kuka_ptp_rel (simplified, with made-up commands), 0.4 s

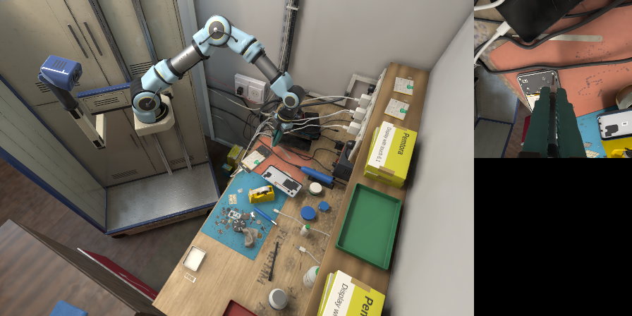R joints -2 53 -46 85 -152 -66 -59, 648 -412 79, -25 -5 -97, 18 -98 0, 7. Torso joints 589. Camera 317 -1052 970, 14 56 -82, 96 -28 -3

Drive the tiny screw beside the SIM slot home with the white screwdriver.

PTP_REL {A1 0.06, A2 0.41, A3 0.21, A4 0.01, A5 0.24, A6 0.38, A7 0.02}
GRIP(0.0)
